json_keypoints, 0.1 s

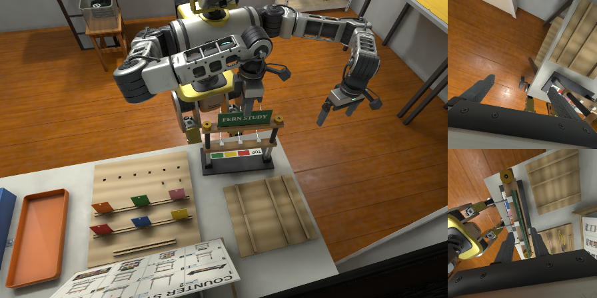R 368 -29 344, -1 -1 -100, 96 -27 0, 33. L 444 278 253, 0 0 -100, 0 -100 0, 110. Base. Camera 824 -310 898, -51 24 -83, 39 92 3
{"right": {"points": [368.8, -28.1, 464.4, 342.6, -21.6, 344.5, 393.8, -35.9, 344.3]}, "left": {"points": [443.6, 278.4, 373.2, 443.7, 213.3, 253.2, 443.7, 343.3, 253.2]}, "base": [0.0, 0.0, 0.000]}

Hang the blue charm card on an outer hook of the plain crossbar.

{"right": {"points": [368.7, -27.9, 497.4, 325.7, -16.9, 377.5, 410.6, -40.6, 377.3]}}
